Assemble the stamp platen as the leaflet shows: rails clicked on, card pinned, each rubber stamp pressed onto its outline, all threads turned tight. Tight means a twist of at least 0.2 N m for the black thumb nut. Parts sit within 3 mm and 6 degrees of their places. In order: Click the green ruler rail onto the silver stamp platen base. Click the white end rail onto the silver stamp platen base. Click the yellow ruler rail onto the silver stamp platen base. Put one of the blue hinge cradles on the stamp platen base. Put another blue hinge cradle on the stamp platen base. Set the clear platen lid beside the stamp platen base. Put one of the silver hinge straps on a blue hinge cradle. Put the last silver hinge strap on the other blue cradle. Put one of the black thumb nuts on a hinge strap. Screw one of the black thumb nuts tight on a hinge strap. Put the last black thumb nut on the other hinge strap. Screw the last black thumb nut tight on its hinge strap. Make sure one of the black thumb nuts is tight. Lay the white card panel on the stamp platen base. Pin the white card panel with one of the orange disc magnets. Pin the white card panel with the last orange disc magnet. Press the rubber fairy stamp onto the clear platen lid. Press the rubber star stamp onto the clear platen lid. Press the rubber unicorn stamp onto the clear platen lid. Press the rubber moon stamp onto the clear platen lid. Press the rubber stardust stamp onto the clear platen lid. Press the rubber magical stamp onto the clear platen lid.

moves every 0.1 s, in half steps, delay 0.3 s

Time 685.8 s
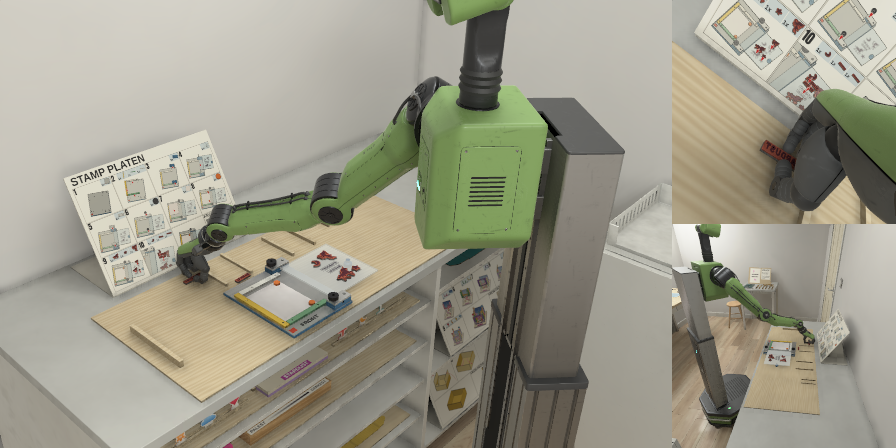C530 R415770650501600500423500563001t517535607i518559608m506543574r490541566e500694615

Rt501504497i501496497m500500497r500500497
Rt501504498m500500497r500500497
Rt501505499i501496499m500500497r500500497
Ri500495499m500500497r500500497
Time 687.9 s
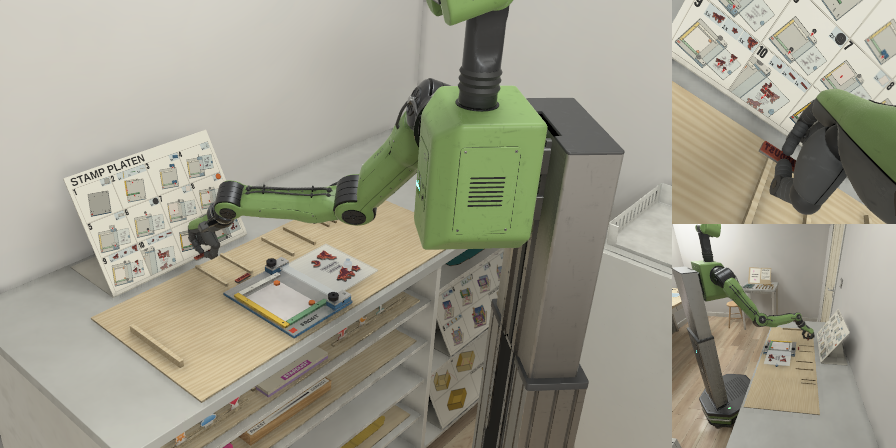C530 R428754656502600506432497573001t518535606i518557608m506544562r490543556e519700626

R600500516505518505500
R605500510504514505500
R606504500502512506500
R602508486499510504500
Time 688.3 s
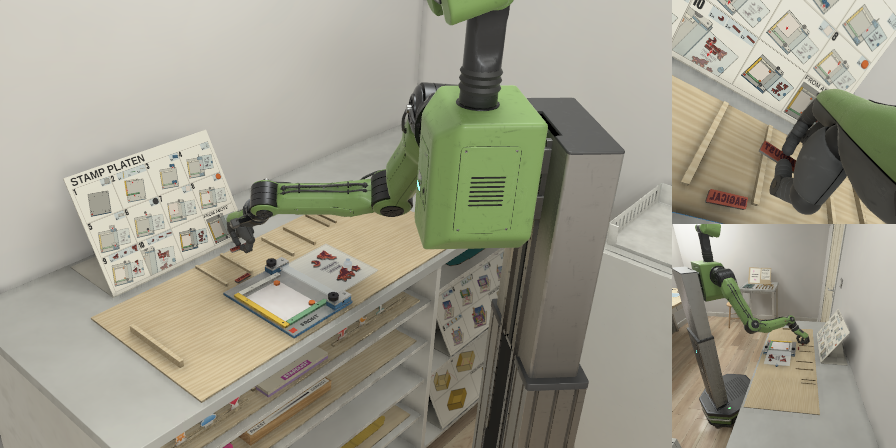C530 R452754663500599510446492584001t518535606i518557608m506544562r490543556e540698636

R595512478495508504500
R588516473492506502500
R572516474492504500500
R552510477494502500500
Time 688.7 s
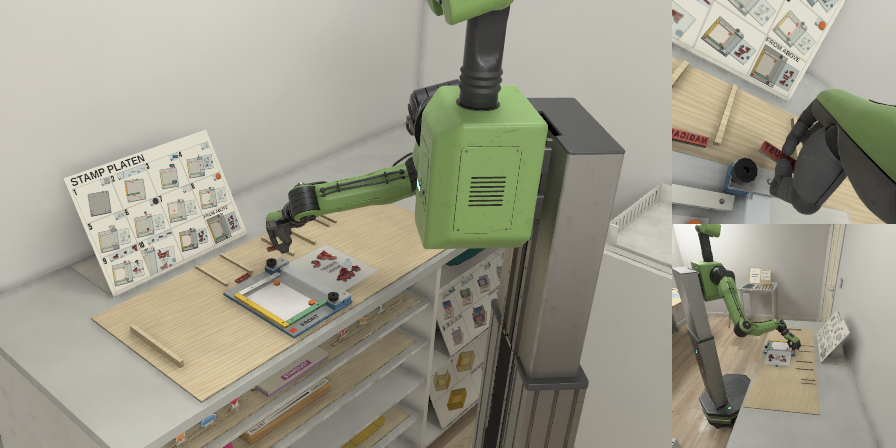C530 R472755662497599511452490587001t518535606i518557608m506544562r490543556e559688646

R527506486
R509504493
R501504498
hold
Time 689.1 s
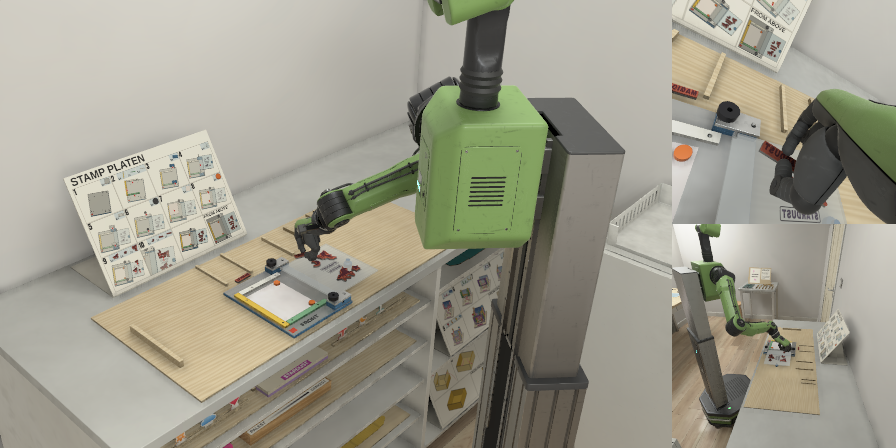C530 R486757657496600506454493589001t518535606i518557608m506544562r490543556e567682649

hold
hold
B500500495
B500500483
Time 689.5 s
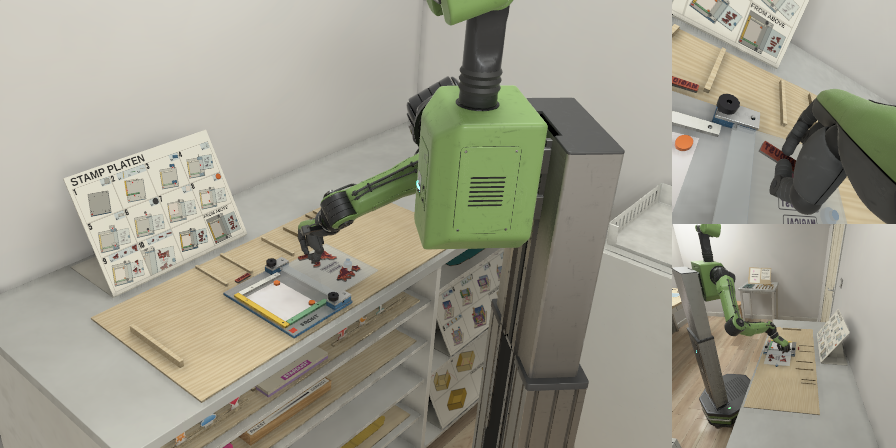C530 R486757657497600505454494589001t518535606i518557608m506544562r490543556e567683649

B500500466
R502500501 B500500451
B500500440
R502500501501502502500 B500500434
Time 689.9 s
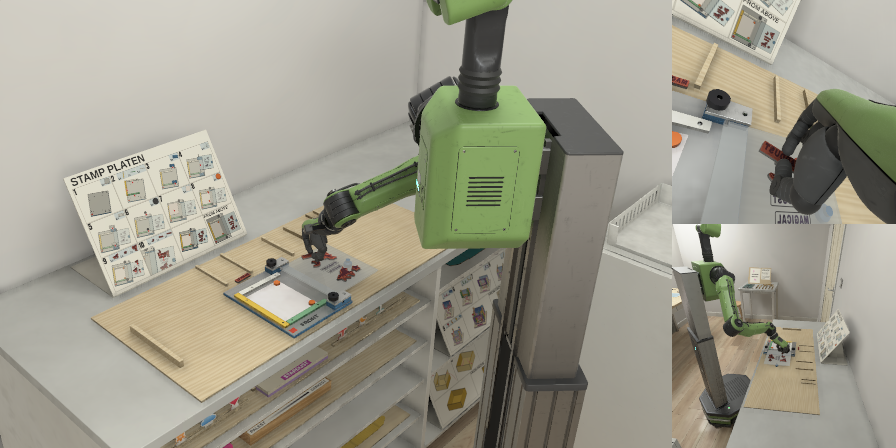C530 R492757660497600506459494591001t518535606i518557608m506544562r490543556e572683649

R502500499 B500500433
B500500438
B500500447
B500500461
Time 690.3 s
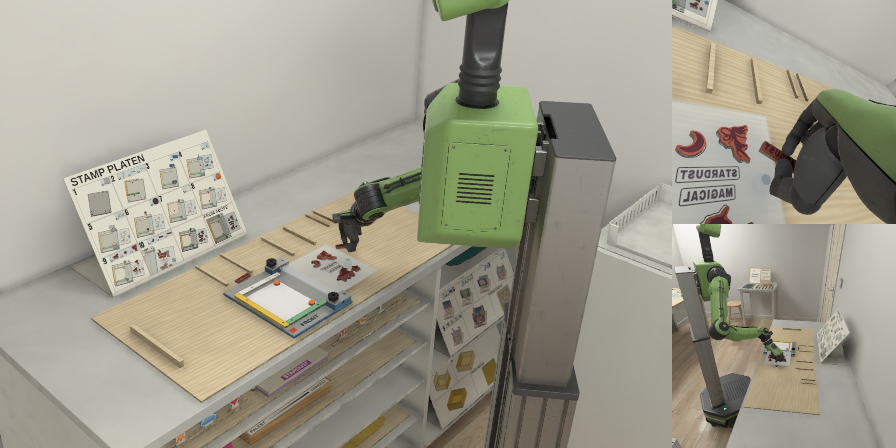C530 R517757673498600506478494597001t518535606i518557608m506544562r490543556e593683646

R498498499 B500500478
hold
R496500499
hold
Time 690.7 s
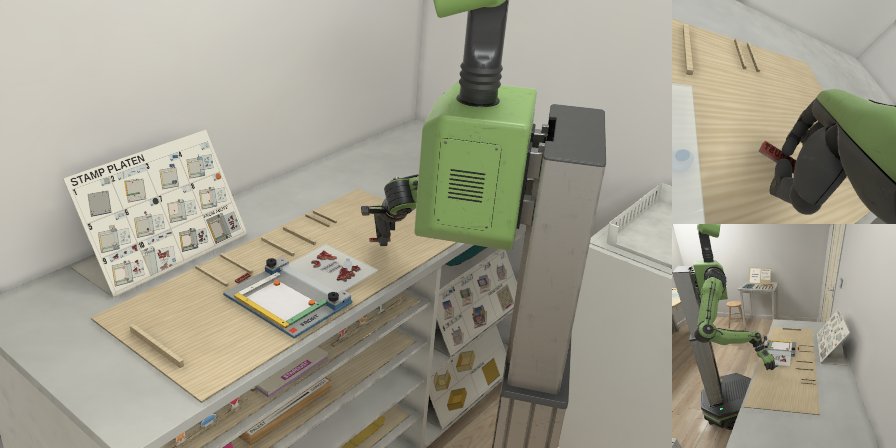C530 R533757678498600506490494599001t518535606i518557608m506544562r490543556e605682642

hold
hold
R498516501498500499500
R496532501496498499500
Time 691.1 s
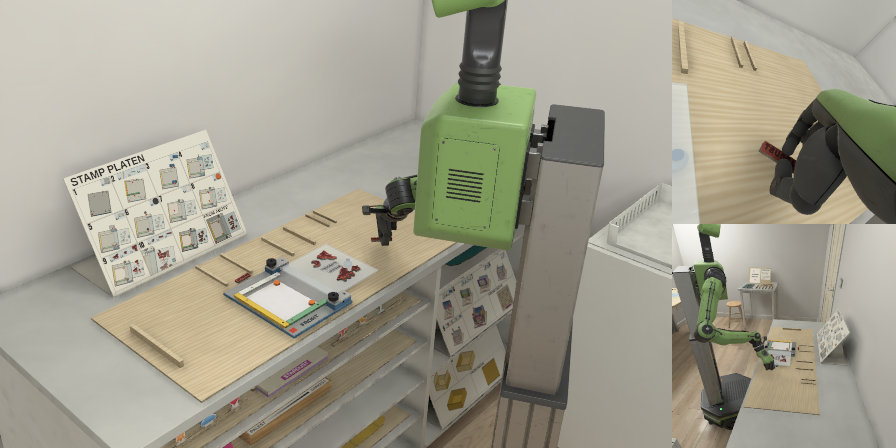C530 R533757678499600506490494599001t518535606i518557608m506544562r490543556e605683642

R494536500496498499500
R494536500496498499500
R496536501496498499500
R496534501496498499500
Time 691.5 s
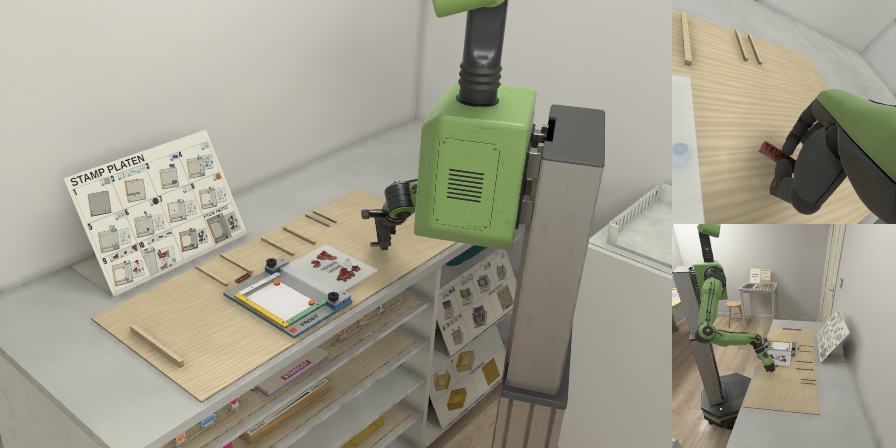C530 R532763678499600503489497599001t518535606i518557608m506544562r490543556e603687639

R498522501
R500512500
R500504500500500500500
Rt500504499i501494497m500501500
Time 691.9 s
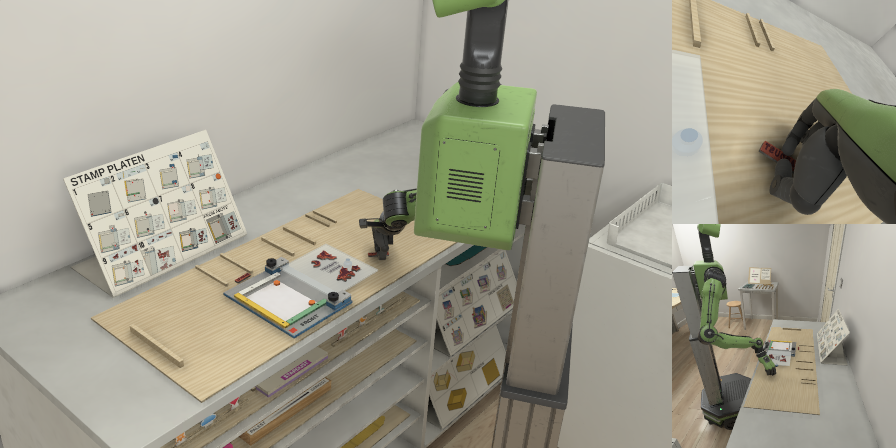C530 R531770678500600500488500599001t518535606i518557608m506544562r490543556e601692635

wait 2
Rt500502499i500497498
R498500501t500500499i500500501m500499500
Rt500498500i500502500
Rt500497501i499503500
Rt500496502i499504500
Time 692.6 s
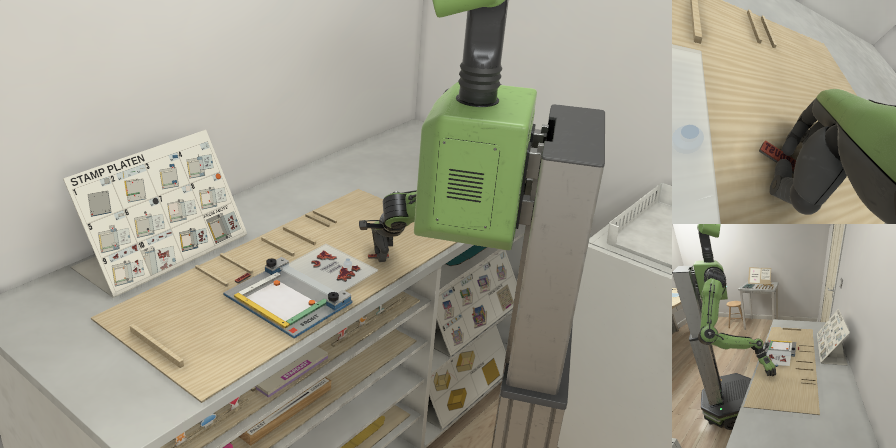C530 R531770678500600500488500599001t518535606i518557608m506545562r490543556e601692635

Rt500496500i499504500
Rt500499499
Ri500503500
Ri500501500
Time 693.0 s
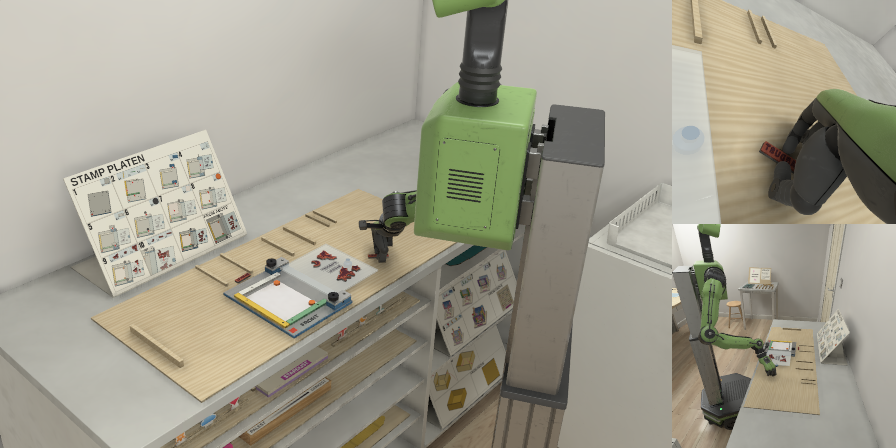C530 R531770678500600500488500599006t518531607i518560608m506544562r490543556e601692635

R502500499
R502498499
R500494500
R500484500502500499500i500501500m500500503r500499503
R499472498504500499500m500499506r500498506
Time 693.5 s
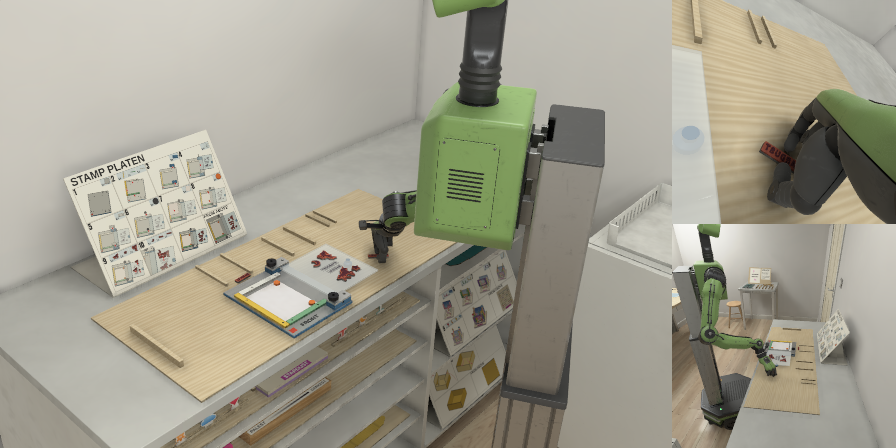C530 R531770678500600500488500599008t518531606i518563608m506544562r490543556e601692635

R499466498504500499500m500500506r500498506
R499466498504500499500m500500506r500499505
R500474500504500499500m500500506r500499504
R500488500r500500503
